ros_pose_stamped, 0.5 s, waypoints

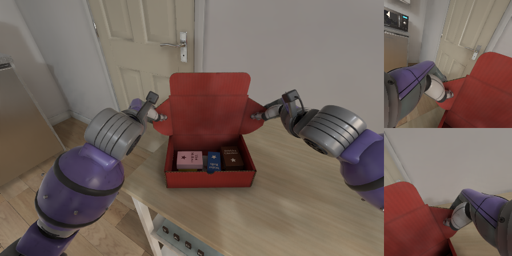R 653 -120 932, 51 62 -59, 83 -54 14, 0, tips 14 39 124, 17 51 125, 4 53 125, -13 54 122. L 610 159 931, 68 -43 -60, -62 -77 -15, 0, tips 15 -38 124, 22 -50 125, 4 -50 125, -13 -50 121. Base. Camera 205 12 1197, 80 11 -60, 13 -99 0
right_pose: {position: {x: 0.6532, y: -0.1200, z: 0.9316}, orientation: {x: -0.769, y: -0.452, z: -0.424, w: 0.157}}
right_gripper: {position: 0.0000}
right_thumb: {thumb_x: 0.0139, thumb_y: 0.0389, thumb_z: 0.1237}
right_index: {index_x: 0.0168, index_y: 0.0507, index_z: 0.1248}
right_middle: {middle_x: 0.0038, middle_y: 0.0525, middle_z: 0.1250}
right_ring: {ring_x: -0.0126, ring_y: 0.0544, ring_z: 0.1217}
left_pose: {position: {x: 0.6099, y: 0.1585, z: 0.9306}, orientation: {x: 0.831, y: -0.328, z: 0.442, w: 0.086}}
left_gripper: {position: 0.0000}
left_thumb: {thumb_x: 0.0151, thumb_y: -0.0377, thumb_z: 0.1242}
left_index: {index_x: 0.0216, index_y: -0.0496, index_z: 0.1254}
left_middle: {middle_x: 0.0044, middle_y: -0.0501, middle_z: 0.1252}
left_ring: {ring_x: -0.0127, ring_y: -0.0501, ring_z: 0.1215}
base: {forward: 0.0000, left: 0.0000, turn_left: 0.000}

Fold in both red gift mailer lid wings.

right_pose: {position: {x: 0.6539, y: -0.1286, z: 0.9269}, orientation: {x: -0.834, y: -0.300, z: -0.451, w: 0.105}}
right_thumb: {thumb_x: 0.0185, thumb_y: 0.0646, thumb_z: 0.1125}
right_index: {index_x: 0.0191, index_y: 0.0364, index_z: 0.1186}
right_middle: {middle_x: 0.0048, middle_y: 0.0447, middle_z: 0.1211}
right_ring: {ring_x: -0.0116, ring_y: 0.0477, ring_z: 0.1188}
left_pose: {position: {x: 0.6309, y: 0.1331, z: 0.9269}, orientation: {x: 0.856, y: -0.230, z: 0.458, w: 0.065}}
left_thumb: {thumb_x: 0.0184, thumb_y: -0.0662, thumb_z: 0.1113}
left_index: {index_x: 0.0190, index_y: -0.0329, index_z: 0.1177}
left_middle: {middle_x: 0.0048, middle_y: -0.0431, middle_z: 0.1211}
left_ring: {ring_x: -0.0117, ring_y: -0.0449, ring_z: 0.1191}
